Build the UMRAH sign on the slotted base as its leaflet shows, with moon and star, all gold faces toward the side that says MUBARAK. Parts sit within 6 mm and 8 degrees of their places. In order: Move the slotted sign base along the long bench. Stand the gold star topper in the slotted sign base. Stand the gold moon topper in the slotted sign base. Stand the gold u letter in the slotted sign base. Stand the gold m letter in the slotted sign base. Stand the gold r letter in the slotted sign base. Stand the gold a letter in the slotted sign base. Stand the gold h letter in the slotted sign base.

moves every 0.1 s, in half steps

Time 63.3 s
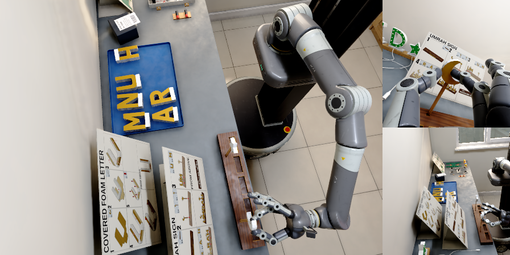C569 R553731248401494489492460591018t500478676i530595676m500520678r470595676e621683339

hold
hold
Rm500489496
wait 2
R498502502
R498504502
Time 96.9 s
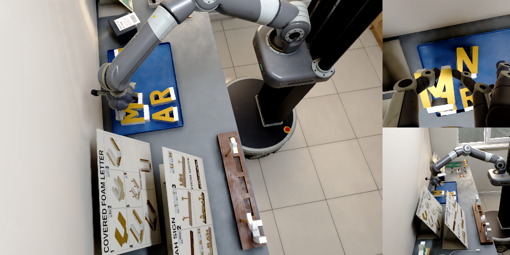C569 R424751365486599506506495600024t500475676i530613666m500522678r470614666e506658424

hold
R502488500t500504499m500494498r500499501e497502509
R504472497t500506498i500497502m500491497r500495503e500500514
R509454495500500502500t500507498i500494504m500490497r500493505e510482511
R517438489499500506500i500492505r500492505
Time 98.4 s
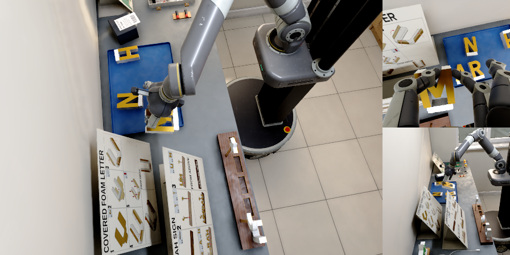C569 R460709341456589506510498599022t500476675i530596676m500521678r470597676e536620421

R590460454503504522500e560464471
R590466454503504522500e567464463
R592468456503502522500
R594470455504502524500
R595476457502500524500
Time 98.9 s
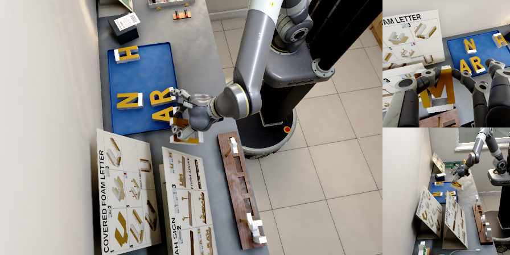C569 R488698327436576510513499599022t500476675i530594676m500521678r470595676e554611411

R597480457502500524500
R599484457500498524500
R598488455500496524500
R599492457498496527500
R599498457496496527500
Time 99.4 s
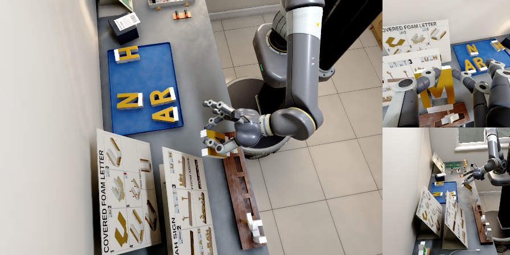C569 R515694315419558507510503599022t500476675i530594676m500521678r470595676e565610400

R598504455496494525500e519520440
R596510453496494525500e518526432
R592520452494494525500e527532423
R591528450494494525500e534538416
R587536446494494525500e541548411
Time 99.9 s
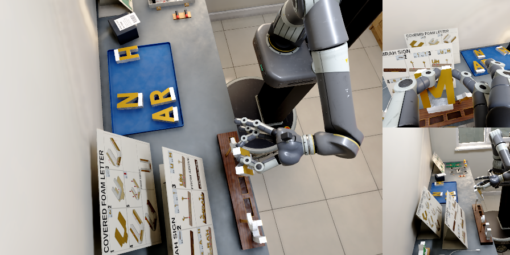C569 R538697303408539500504509599022t500476675i530594676m500521678r470595676e572618381

R579544445494492525500e547556408
R572554442495494523500e551566409
R564562442495494521500e555574411
R552572441495494521500e554584417
R542578441495496519500e551592423
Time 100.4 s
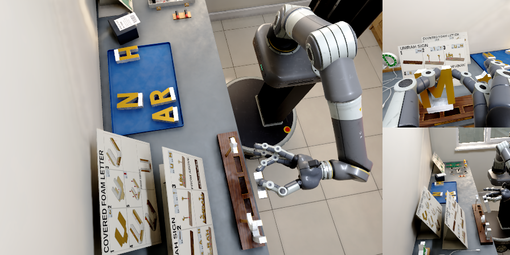C569 R557713286402518494496514599022t500476675i530594676m500521678r470595676e587637356

R528584445495496517500e544596433
R515586453496496515500e536594444
R503580465498496512500e524584456
R494570475497496509500e511570468
R489558483499498506500e503558477
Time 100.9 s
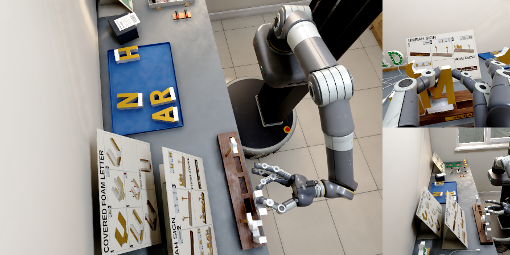C569 R561736273400504491492517598022t500476675i530594676m500521678r470595676e596662341

R487548492501498504500
R487534496500498502500
R492520499
R496510501
hold
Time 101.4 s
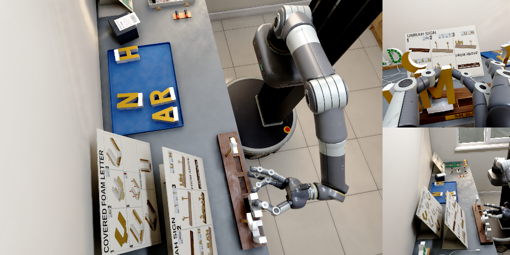C569 R559743272400502491491516598022t500476675i530594676m500521678r470595676e596669339

hold
hold
hold
R500500500499500504500
R500502500498500510500
R500504500498500512500
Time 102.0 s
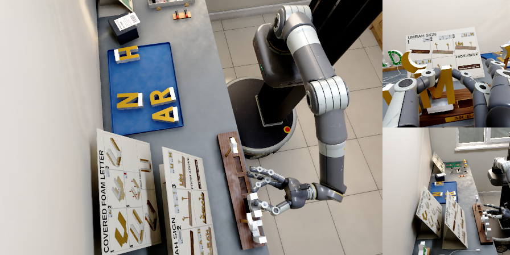C569 R559743272400497491490517598022t500476675i530594676m500521678r470595676e598671338

R500504500498500512500
R498504502496500511500
R502504500496500511500
R502504500499500508500
R500510500499500504500
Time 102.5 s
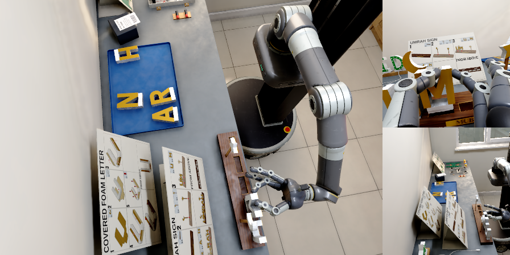C569 R559744272401488491489518598022t500476675i530594676m500521678r470595676e603677337

R500510500498500502500
R500506502
hold
R498500500
hold
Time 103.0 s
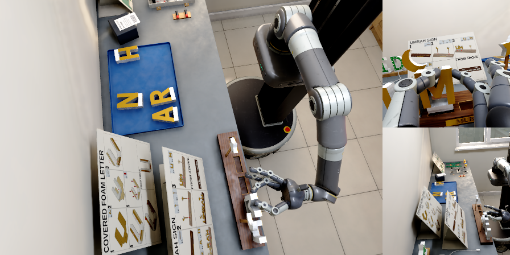C569 R559745272401487491489519598022t500476675i530594676m500521678r470595676e603678337

hold
R502502500
hold
R500506500
R500510502e493510497
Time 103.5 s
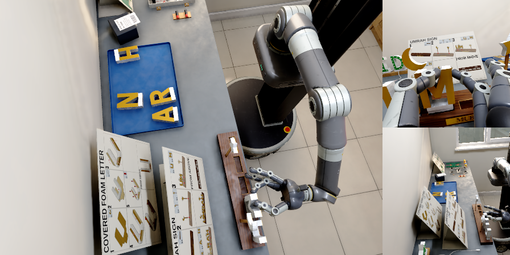C569 R559747272401487491489519598022t500476675i530594676m500521678r470595676e604679337

R500514502
R500514500
R500514500
R500514500
R500510500
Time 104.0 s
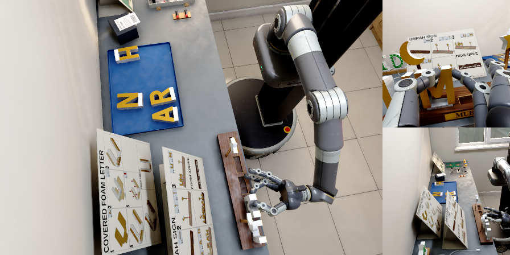C569 R559751272401487491489519598022t500476675i530594676m500521678r470595676e603683336

R500506502
R500504502
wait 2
R500500500t500505499m500493498
R502498500t500502499m500498499
R506500501t500499500m500501500
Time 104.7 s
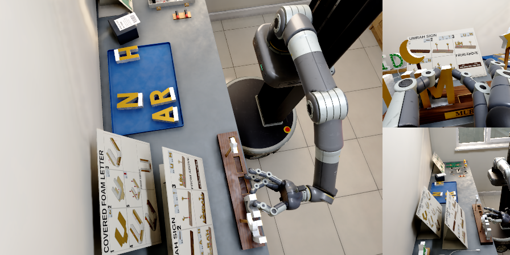C569 R559751272401487491489519598023t500475676i530594676m500522678r470595676e604684336

R514500502t500498500m500502500
R529502504t500496500m500503500
R539502504t500495500m500504500
R547498505t500495500i500515492m500505500r500514492e527504504
R547496505t500497500i500517491r500517491
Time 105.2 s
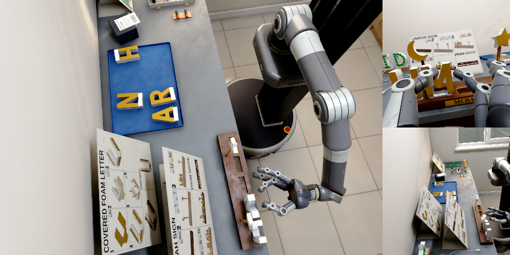C569 R568751273401487491489519598033t500471676i530596675m500526678r470597676e609684337

R537496504i500520488r500519489
R527496502i500516489r500515489
R512496502i500513490r500508494
R504498501i500509493r500505496
Ri500505495r500505496
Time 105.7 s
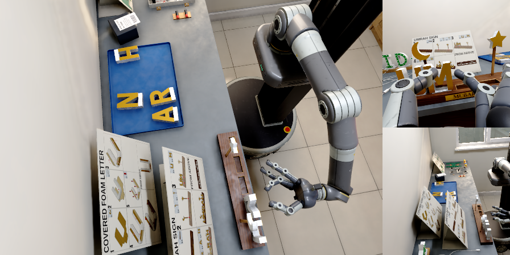C569 R574751274401487491489519598036t500469676i530622659m500529679r470618663e614684338

Rr500505496
R500498500t500503500i500502499m500496499r500505495
R502488502t500502500i500501500m500495499
R505474503i500501500m500497500
R506452511501500496500t500502500i500499501m500497500
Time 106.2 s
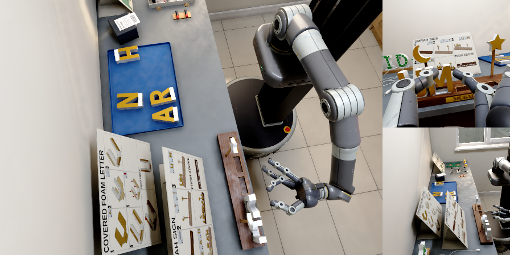C569 R575747274401487491489518598031t500471676i530625657m500525678r470620661e615682338

R503434520501500492500t500505499i500497503m500493498r500502498e484420515
R491420536502500488500t500501500i500499500m500498500r500505495e467396523
R477416550506500485500t500501500i500501499m500501500r500505496e453378536
R461420565507500483500r500508493e438376546
R448432573507502479500r500505496e427384554
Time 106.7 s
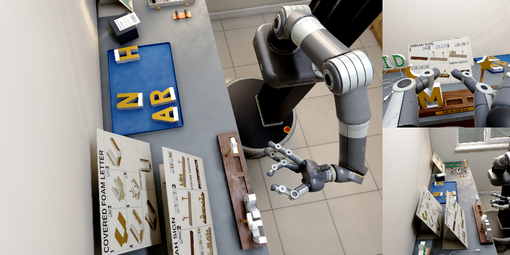C569 R569726287401502488489515598027t500473675i530625657m500523678r470623659e604652346

R439446576509502476500r500504497e420394561
R435456579511502476500e418406569
R430466582512504476500e418418575
R425474580512504474500e420424583
R425484576512504472500e433430589
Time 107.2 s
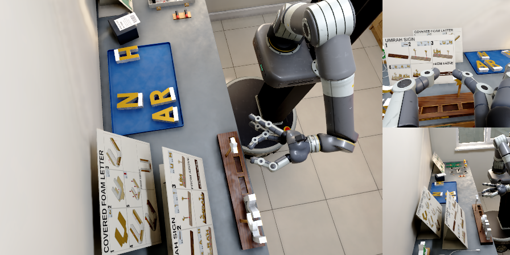C569 R551717309404526490492507599028t500473675i530625657m500524678r470624658e581626367

R425490576514504472500e448436595
R428496572514504474500e456446596
R429500567512504474500e464454595
R429504565510504472500e476456595
R431506565510502470500e488460595
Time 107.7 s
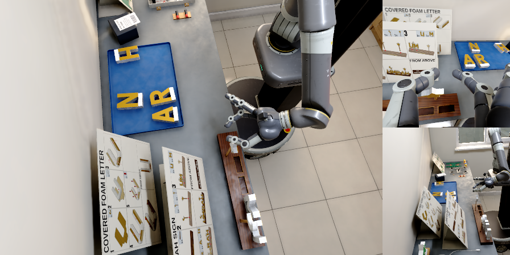C569 R531717329414551497495498600028t500473675i530625657m500524678r470624658e570612393

R431510565508502471500
R429514564508500471500
R428516562508500471500
R427520566505498469500
R421524569505498467500
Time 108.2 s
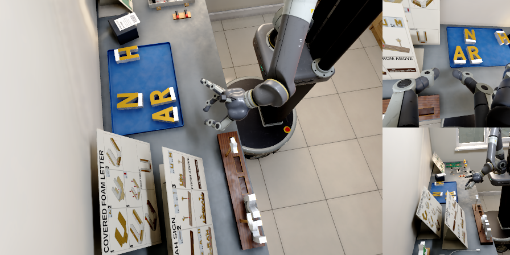C569 R511723347432573501493493600028t500473675i530625657m500524678r470624658e573604415

R420528569503496467500
R417530567503494467500
R417534567503494467500
R419536567501494467500
R419538565501494469500
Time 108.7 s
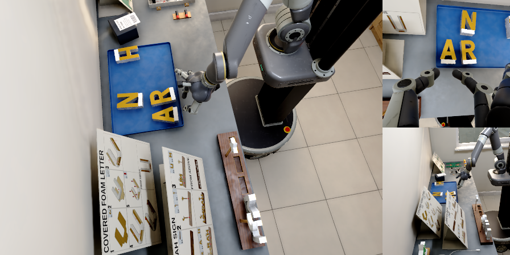C569 R489732366457590500487494599028t500473675i530625657m500524678r470624658e566605424

R419540565502494471500e405534551
R419544565504494471500
R421546567504494473500
R423550562503494477500
R424552560503494479500
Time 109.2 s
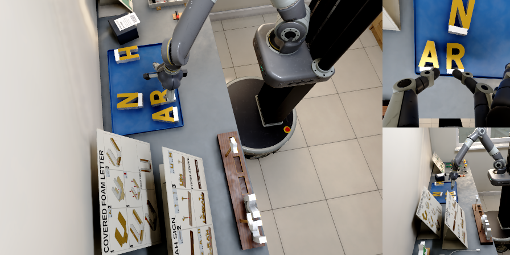C569 R468745383482598501480495598028t500473675i530625657m500524678r470624658e539618439

R430554557505496481500
R437554552504498485500
R451550540502498490500
R466546531503500491500
R480538517503500495500
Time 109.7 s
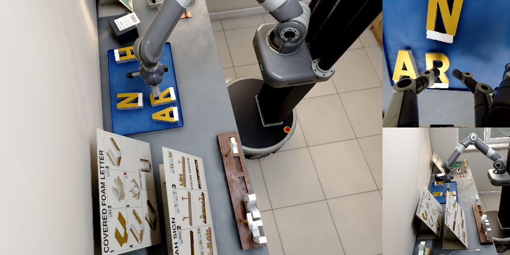C569 R455758395495600503477496597028t500473675i530625657m500524678r470624658e521635447

R491528505
R498514500
R500504500500500500500
R500500500
hold
hold
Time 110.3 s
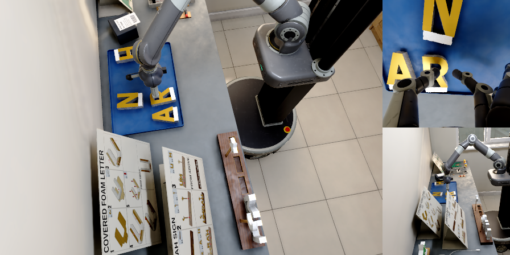C569 R453763396496600504477495597028t500473675i530625657m500524678r470624658e519638446

R502504500
R502512498
R504516497
R504514497
R502514498
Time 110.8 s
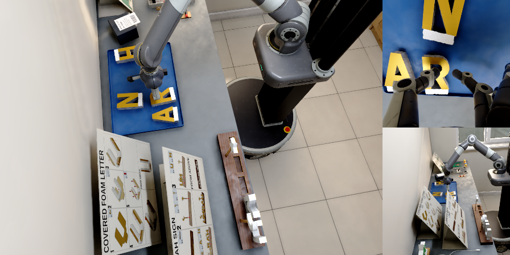C569 R454765395496600504477495597028t500473675i530625657m500524678r470624658e518639446

R502514498
R502516500
R500516500
R500514502
R498514502
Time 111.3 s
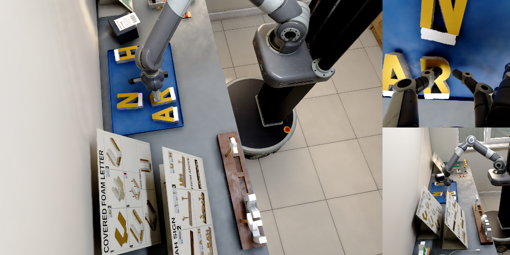C569 R454770395496600504477495597028t500473675i530625657m500524678r470624658e516641445

R500510502
R500506502
R500504502
hold
hold
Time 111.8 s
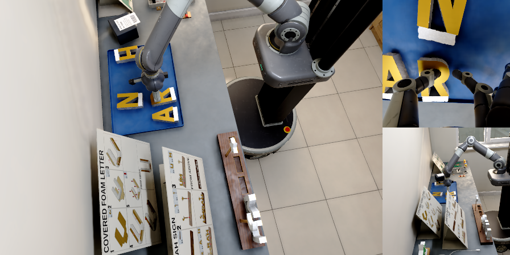C569 R454771396496600504477495597028t500473675i530625657m500524678r470624658e515642446

Rt500504500m500496500
hold
Rm500496500
Rt500504500m500496500
Rt500504500m500496500
Rm500501500
Rt500504500m500501500
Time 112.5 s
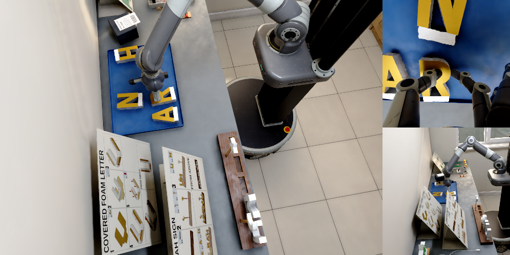C569 R454771396496600504477495597018t500479676i530625657m500520678r470624658e515642446

Rt500505500
hold
Rt500505500
Rt500501499i500499501m500496499r500500499
Rt500502499i500495504m500494498r500498502
Rt500501499i500494505r500497503
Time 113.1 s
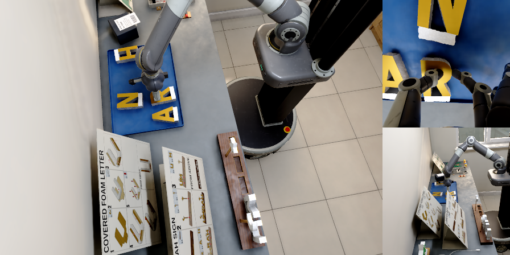C569 R454771396496600504477495597017t500481676i530624658m500522678r470621660e516642446

Ri500494505r500498502
Ri500493505m500496499
hold
hold
R500494500i500498502r500499501
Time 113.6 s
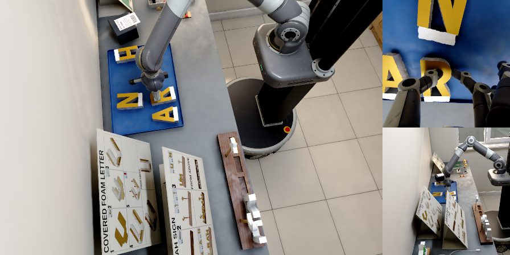C569 R454771396496600504477495597017t500481676i530614665m500521678r470619662e515642446

R500484500
R500472500
R500462500
R502452502
R506444501e522474511
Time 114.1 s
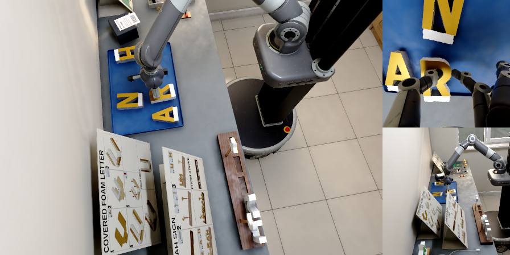C569 R454763396495600504477495597017t500481676i530613666m500521678r470618663e519638446

R508444501e519480519
R507452503e519484515
R506462501e515486508
R504472499
R502486500
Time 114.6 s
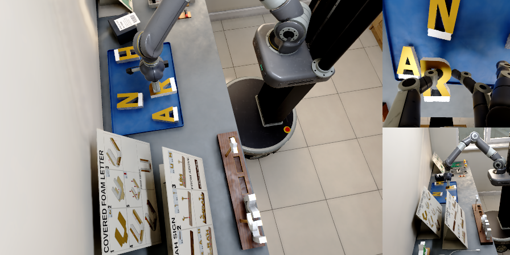C569 R456751396495600504477495597017t500481676i530613666m500521678r470618663e524633450

hold
hold
hold
R503488495t500504498m500494498e501500508
R506476489500500502500t500506498i500497502m500491497r500497502e506498515
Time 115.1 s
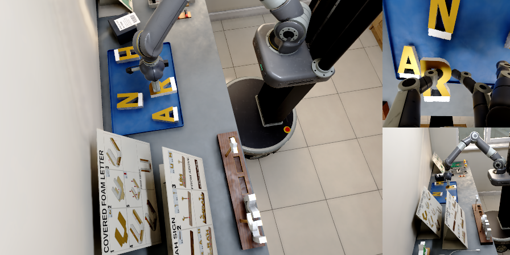C569 R456749395495600504477495597017t500481676i530613666m500521678r470618663e524633450

R516466475499500506500i500494504r500494504e517484504
R530458457497500509500i500492505m500491497r500493505
R544452441498502512500i500492505r500492505
R552450431500502516500i500493504r500492505
R558448428501502520500i500494503r500492505
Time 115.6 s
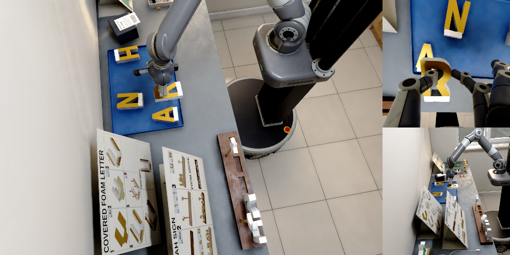C569 R465738383485599503478494597016t500482676i530604672m500521678r470608669e534623445

R562446428501502522500i500495502r500492505
R566446431502504524500i500495502r500493504
R567446435504504524500i500495502
R569444437506504525500
R572444440507504529500i500497502r500498501
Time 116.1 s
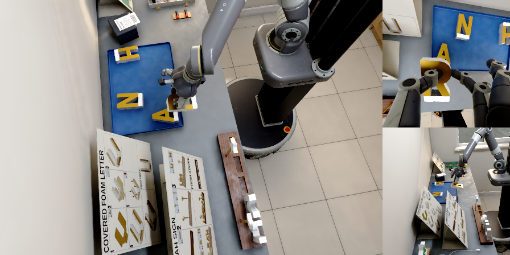C569 R483722364463592507484486598016t500482676i530596675m500521678r470600675e556608430

R574444444507504531500
R575444446507504529500
R577446448507502529500
R580448451507500531500
R584452453505500532500
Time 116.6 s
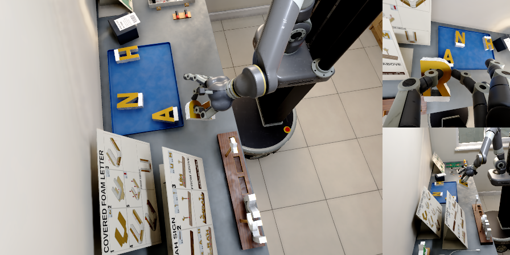C569 R504707349437577513492477597016t500482676i530595677m500521678r470598675e574603420

R584454451501498532500
R584462451499496531500
R587470450496494529500
R587482448494492527500
R585494447492492526500
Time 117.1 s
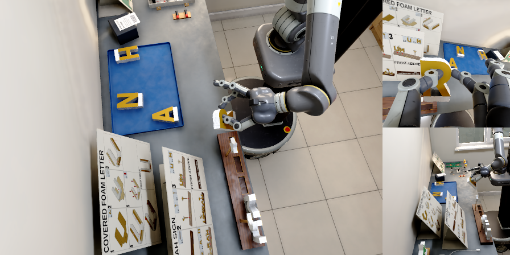C569 R527696335417556508494478597016t500482676i530595677m500521678r470598675e577604412

R577510446490492526500
R572522442488490524500
R566536441487490522500
R560546442487492522500
R553558439485492522500e510562383
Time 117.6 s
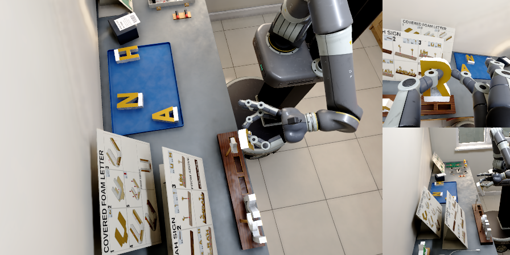C569 R547702319407535495490487599016t500482676i530595677m500521678r470598675e574614387

R549568438485492522500e523572383
R541576439487492522500e537580387
R534582442489494522500e545588396
R526588445489496520500e546592406
R515590451491496518500e544594418
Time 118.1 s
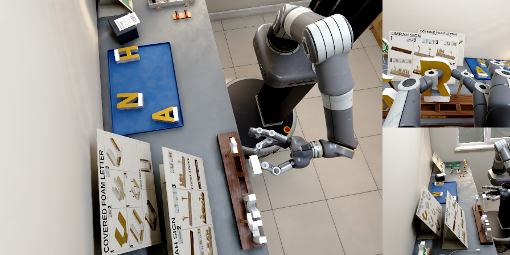C569 R557721303402516488487496599016t500482676i530595677m500521678r470598675e584637357

R506586461494496515500e534590434
R497578470496498511500e525580450
R491566479497498507500e514568461
R488554488499498504500e504552473
R487542496498500502500e499540482
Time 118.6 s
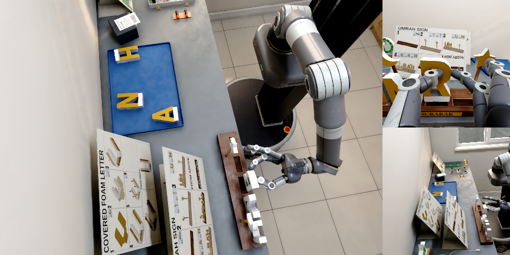C569 R558742293401503486486499599016t500482676i530595677m500521678r470598675e592658343

R490528500
R494516499
hold
R498500500502498500500
hold
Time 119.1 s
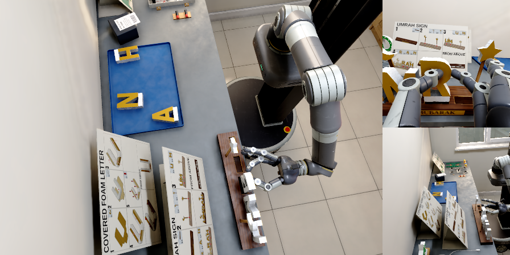C569 R556747293401502485485499599016t500482676i530595677m500521678r470598675e591661342

R500500502500500500500
R500502500
R498506500499500504500
R498510500497500509500
R500514500
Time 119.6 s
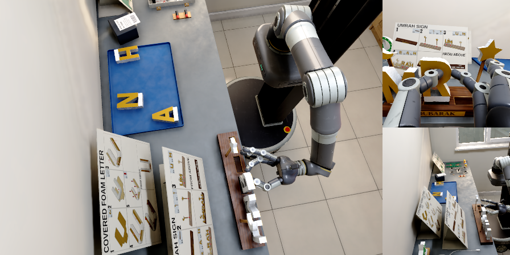C569 R555748293401499485485499599016t500482676i530595677m500521678r470598675e593663341

R500514500499500504500
R498512500
R500512500
R500508500
R500504502
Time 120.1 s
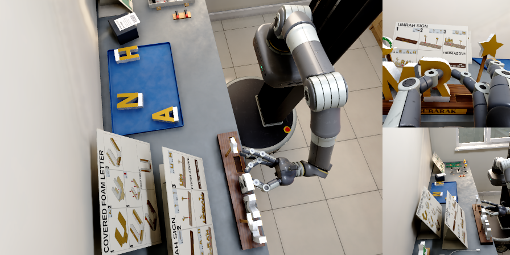C569 R555752293401496485485500599016t500482676i530595677m500521678r470598675e595667339

hold
hold
hold
R500504500
R500510500
R500512500e491510497
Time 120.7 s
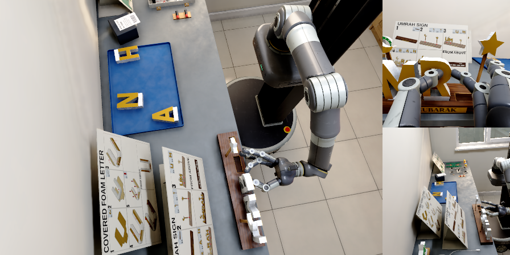C569 R555753293401497485485500599016t500482676i530595677m500521678r470598675e595668339

R500512500
R498510500
R500508500
hold
hold
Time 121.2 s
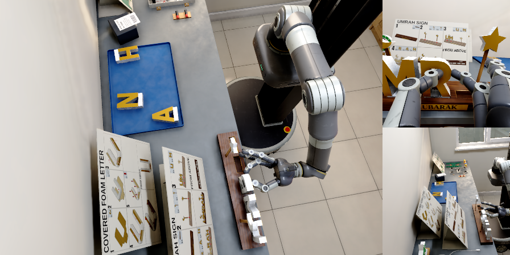C569 R555755293401496485485500599015t500482676i530595677m500520678r470598675e595670338

hold
Rt500503499m500496499
R502498502t500501500m500499500
R509498503t500498500m500502500
R515498504t500497500m500503500
R527500504t500496500m500504500
R539500506t500496500m500504500
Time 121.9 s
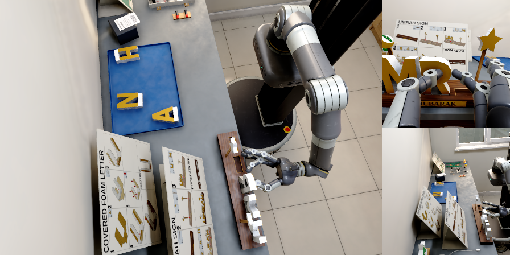C569 R559755293401497485485500599021t500479676i530595677m500523678r470598675e598670339

R548496507t500496500m500501500e533498503
R546492507t500495500i500512493r500511494
R537494506i500520488r500516490
R527496504i500521487r500516490
R514498502i500516489r500513491
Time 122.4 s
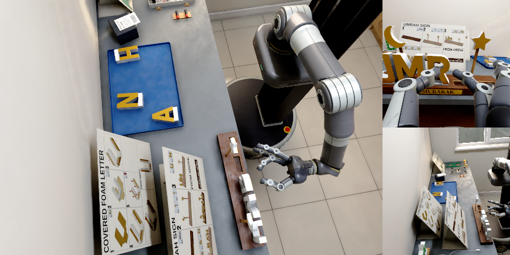C569 R570754295401497485485500599028t500474676i530611667m500525678r470612667e606669340

Ri500512491r500512491
Ri500508493r500509493
Ri500506495
R498498502t500497500m500503500r500503497
R502488502t500490500m500510500
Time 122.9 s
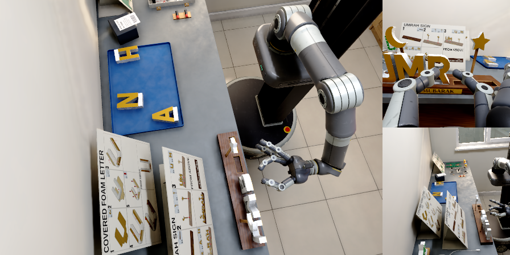C569 R570754295401497485485500599028t500473676i530624657m500525678r470623658e607669340

R507474503
R507454507500500498500e492458513
R504436514501500494500e481436521
R496420525502502488500e467412535
R485410537502502484500e451398548
